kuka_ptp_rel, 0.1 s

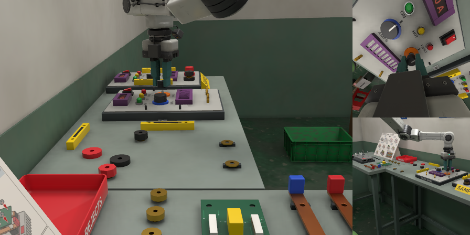R joints -9 47 76 74 -46 -89 -122, 744 -295 68, 0 0 -100, 88 -47 0, 24. Torso joints 568. Base. Camera 734 823 310, -3 -95 -30, -100 3 -3

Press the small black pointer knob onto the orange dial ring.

PTP_REL {A1 0.07, A2 -0.01, A3 -0.04, A4 -0.23, A5 0.02, A6 0.13, A7 0.13}
GRIP(0.0)
